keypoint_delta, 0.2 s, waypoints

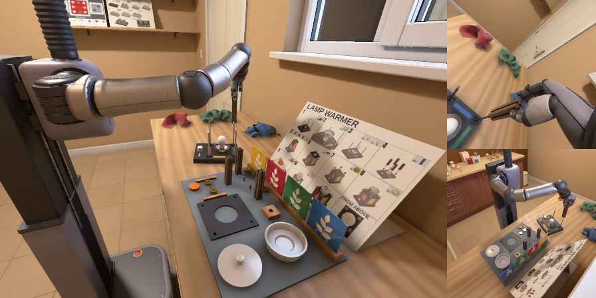R 52 207 861, 1 100 4, 4 -4 100, 15, tips 12 26 104, 20 53 105, 5 54 106, -9 36 47. Base. Camera 458, 1 47 88, 100 -2 0

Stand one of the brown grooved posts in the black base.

R501506499502499516500500487t503514496i499493498m500492497r500500500 B500500500
